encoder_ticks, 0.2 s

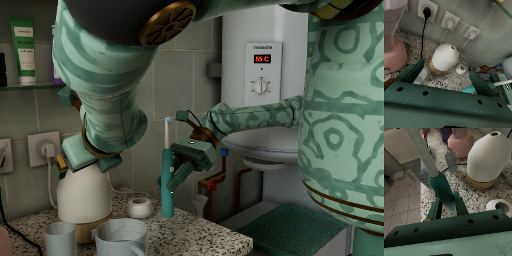R joints 43 5 -73 76 79 -44 158, 396 183 131, 6 81 -58, 100 -8 -1, 28. L joints -34 80 0 123 -3 -18 -81, 415 356 218, 82 -30 -49, -18 -95 27, 110. Torso joints 494. Camera -164 693 398, 68 -71 -19, -72 -69 0
2541,2100,1218,2918,2950,1546,3845,28,1660,2960,2043,3449,2008,1843,1127,110,494

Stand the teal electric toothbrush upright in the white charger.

2547,2098,1250,2890,2882,1571,3915,0,1659,2960,2044,3450,2008,1843,1127,110,494
